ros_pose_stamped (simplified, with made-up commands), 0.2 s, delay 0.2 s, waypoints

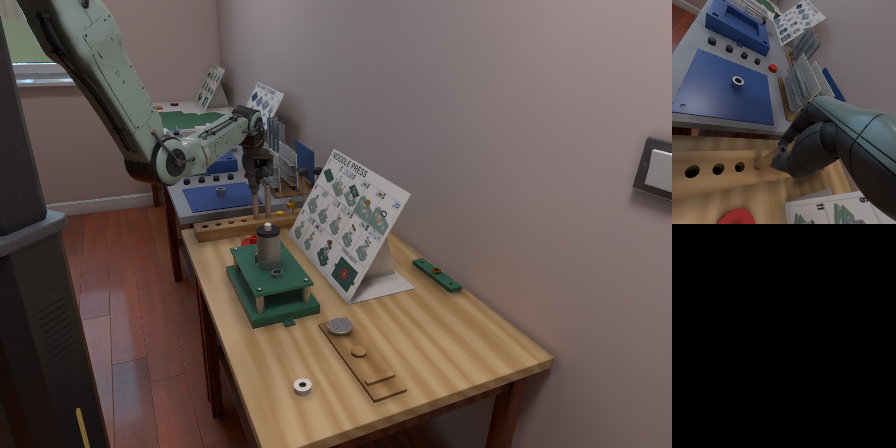R 717 29 904, 0 0 -100, 97 23 0, 4, tips 20 40 149, 21 72 150, 7 53 89, -13 48 79. Base. Camera -500 -677 1397, 86 31 -40, 35 -94 3
pose: {position: {x: 0.7172, y: 0.0294, z: 0.9035}, orientation: {x: -0.621, y: -0.784, z: 0.000, w: 0.000}}
gripper: {position: 0.0036}
thumb: {thumb_x: 0.0196, thumb_y: 0.0398, thumb_z: 0.1490}
index: {index_x: 0.0215, index_y: 0.0724, index_z: 0.1503}
middle: {middle_x: 0.0075, middle_y: 0.0526, middle_z: 0.0893}
ring: {ring_x: -0.0134, ring_y: 0.0484, ring_z: 0.0793}
base: {forward: 0.0000, left: 0.0000, turn_left: 0.000}

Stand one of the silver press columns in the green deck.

pose: {position: {x: 0.7172, y: 0.0294, z: 0.9095}, orientation: {x: -0.621, y: -0.784, z: -0.002, w: 0.001}}
gripper: {position: 0.0003}
thumb: {thumb_x: 0.0209, thumb_y: 0.0528, thumb_z: 0.1456}
index: {index_x: 0.0234, index_y: 0.0609, index_z: 0.1468}
middle: {middle_x: 0.0083, middle_y: 0.0527, middle_z: 0.0823}
ring: {ring_x: -0.0134, ring_y: 0.0485, ring_z: 0.0734}
base: {forward: -0.0007, left: 0.0000, turn_left: 0.000}
